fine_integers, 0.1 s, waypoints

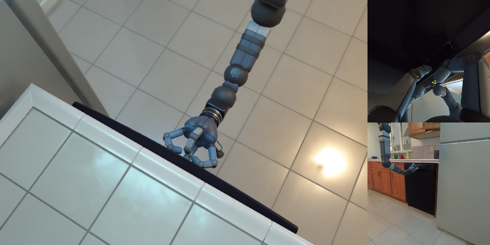R 424 177 803, 90 37 24, -22 -9 97, 8, tips 0 -1 147, 23 0 108, 0 23 108, -23 0 108. Base. Camera 518 324 1562, -21 -28 -94, -79 61 -1
42442,17654,80341,8529,12701,16269,772,0,-79,14712,2278,2,10816,8,2294,10807,-2325,4,10803,0,0,0

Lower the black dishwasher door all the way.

42798,17798,81593,7815,11613,16853,800,0,-20,14598,2265,6,10804,0,2325,10871,-2294,-4,10879,15,52,-7
